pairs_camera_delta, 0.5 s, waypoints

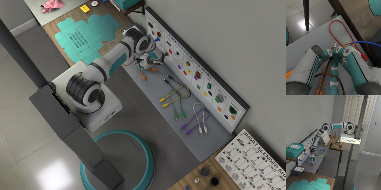R -31 -225 1960, -52 2 86, 72 -53 45, 5, tips 0 -9 142, 7 -2 142, 5 7 142, -4 13 144, -12 -9 144. Base. Camera 1692, -7 -45 -89

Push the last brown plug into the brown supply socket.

position x=-6 y=+2 z=+0 rotation rx=+0.1 ry=+1.1 rz=+2.2 grip=-5 thumb thumb_x=+0 thumb_y=+13 thumb_z=-9 index index_x=-18 index_y=+6 index_z=-13 middle middle_x=-11 middle_y=-16 middle_z=-14 ring ring_x=+10 ring_y=-22 ring_z=-16 little little_x=+21 little_y=+13 little_z=-16 | base forward=+0 left=+0 turn_left=+0.0
